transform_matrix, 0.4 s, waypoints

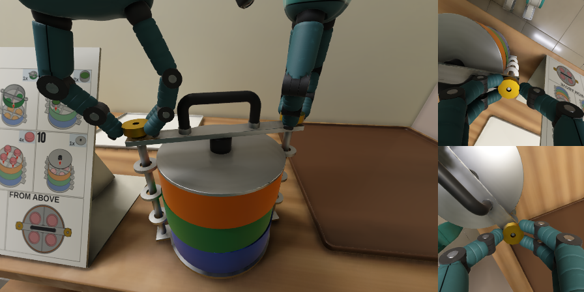R 401 -92 192, 3 -2 -100, 89 -45 4, 18, tips 0 -17 145, 12 18 146, -12 18 146. L 370 86 192, 2 -4 -100, -30 95 -5, 19, tips 0 18 145, 12 -18 146, -12 -19 146. Base. Head -1 30. Camera 198 -1 261, 87 -1 -50, -1 -100 0
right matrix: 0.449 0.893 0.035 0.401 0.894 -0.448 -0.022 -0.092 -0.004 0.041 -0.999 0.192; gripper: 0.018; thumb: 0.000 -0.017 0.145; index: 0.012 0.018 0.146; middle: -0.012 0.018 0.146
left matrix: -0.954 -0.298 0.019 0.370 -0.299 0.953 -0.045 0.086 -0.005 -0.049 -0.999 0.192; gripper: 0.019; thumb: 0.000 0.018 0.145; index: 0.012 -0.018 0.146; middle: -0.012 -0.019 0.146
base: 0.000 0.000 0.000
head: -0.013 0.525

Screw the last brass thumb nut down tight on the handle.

right matrix: 0.986 0.165 0.006 0.403 0.165 -0.985 -0.048 -0.091 -0.002 0.049 -0.999 0.192; gripper: 0.003; thumb: 0.000 -0.010 0.143; index: 0.012 0.010 0.144; middle: -0.012 0.010 0.144
left matrix: -0.954 -0.300 0.018 0.370 -0.301 0.953 -0.046 0.086 -0.004 -0.049 -0.999 0.191; gripper: 0.005; thumb: 0.000 0.010 0.142; index: 0.012 -0.012 0.144; middle: -0.012 -0.012 0.144
